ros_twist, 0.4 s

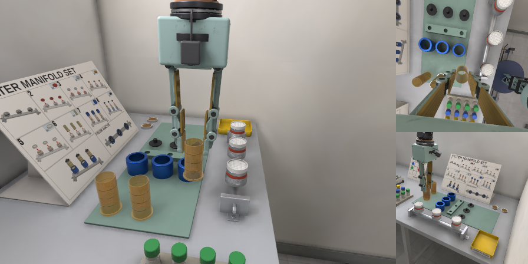R 652 -168 159, 1 1 -100, -100 -1 -1, 41. Camera 581 267 389, 13 -90 -43, -99 -15 2

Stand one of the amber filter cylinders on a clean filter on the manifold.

twist: {linear: {x: -0.078, y: -0.196, z: 0.079}, angular: {x: 0.00, y: 0.00, z: 0.00}}
gripper: {position: 0.039}
